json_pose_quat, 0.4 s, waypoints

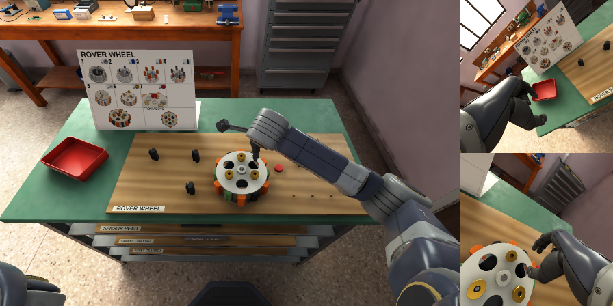R 519 -82 124, 0 1 -100, 97 -22 0, 38, tips 15 20 124, 23 73 126, 7 73 125, -10 40 66, -22 39 59. L 358 500 303, 0 0 -100, -100 0 0, 25, tips 15 -19 125, 15 -75 126, 6 -44 75, -10 -40 66, -21 -39 59. Base. Head 0 52. Camera 108 1 637, 61 0 -79, 0 -100 0
{"right": {"position": [0.519, -0.082, 0.124], "rotation": [0.004, -0.782, -0.623, -0.002], "gripper": 0.038, "thumb": [0.015, 0.020, 0.124], "index": [0.023, 0.073, 0.126], "middle": [0.007, 0.073, 0.125], "ring": [-0.010, 0.040, 0.066], "little": [-0.022, 0.039, 0.059]}, "left": {"position": [0.358, 0.500, 0.303], "rotation": [0.001, 0.707, -0.707, 0.000], "gripper": 0.025, "thumb": [0.015, -0.019, 0.125], "index": [0.015, -0.075, 0.126], "middle": [0.006, -0.044, 0.075], "ring": [-0.010, -0.040, 0.066], "little": [-0.021, -0.039, 0.059]}, "base": [0.000, 0.000, 0.000], "head": [0.002, 0.907]}

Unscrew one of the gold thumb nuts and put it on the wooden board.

{"right": {"position": [0.517, -0.037, 0.123], "rotation": [-0.002, -0.902, -0.432, 0.002], "gripper": 0.037, "thumb": [0.015, 0.021, 0.124], "ring": [-0.010, 0.041, 0.066], "little": [-0.021, 0.039, 0.060]}, "left": {"ring": [-0.009, -0.040, 0.066], "little": [-0.021, -0.039, 0.060]}, "head": [0.018, 0.901]}
